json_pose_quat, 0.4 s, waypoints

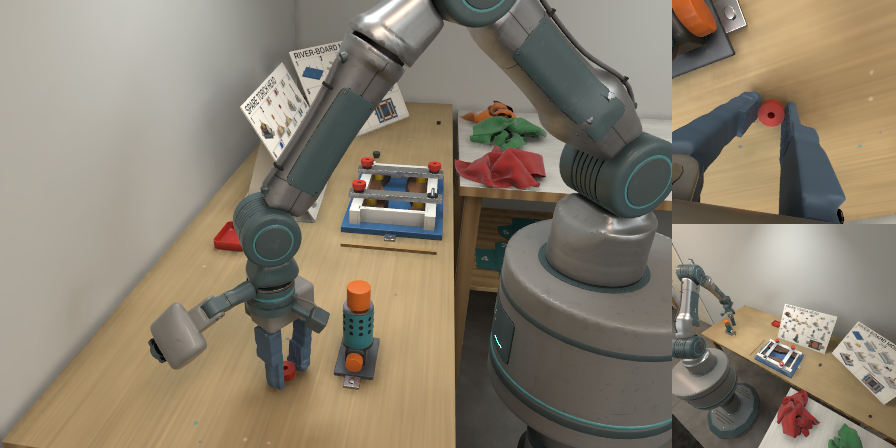R 521 239 14, 0 -1 -100, 60 80 -1, 30. Base. Camera 355 831 598, 12 -87 -48, -99 -13 0
{"arm": {"position": [0.521, 0.239, 0.014], "rotation": [0.000, 0.318, 0.948, -0.004], "gripper": 0.030}, "base": [0.000, 0.000, 0.000]}

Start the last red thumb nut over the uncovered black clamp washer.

{"arm": {"position": [0.517, 0.230, 0.048], "rotation": [0.000, 0.298, 0.955, -0.005], "gripper": 0.000}}
